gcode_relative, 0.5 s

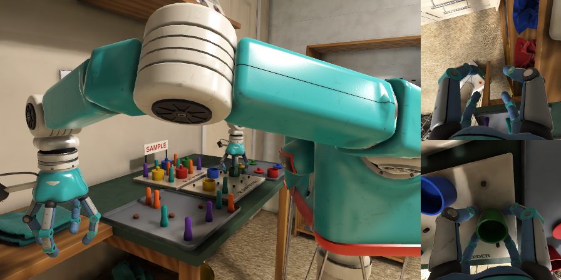R 275 -485 35, 2 3 -100, -99 -13 -3, 60, tips 0 -37 123, 37 0 123, 0 37 123, -36 0 123. L 575 244 112, 0 0 -100, 99 13 0, 60, tips 0 37 123, 37 0 123, 0 -37 123, -37 0 123. Base. Camera 289 676 363, 8 -98 -16, -100 -8 1

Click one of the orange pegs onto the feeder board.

T1 G91 G1 X10.7 Y12.3 Z60.2 A0.0 B-0.1 C0.4 S56.9
T1 M100 (thumb) 0.0 3.2 -0.1
T1 M100 (index) -4.1 0.0 0.0
T1 M100 (middle) 0.0 -2.9 0.1
T1 M100 (ring) 4.1 0.0 0.1
T2 G91 G1 X0.0 Y0.0 Z0.0 A0.0 B0.0 C0.0 S60.0
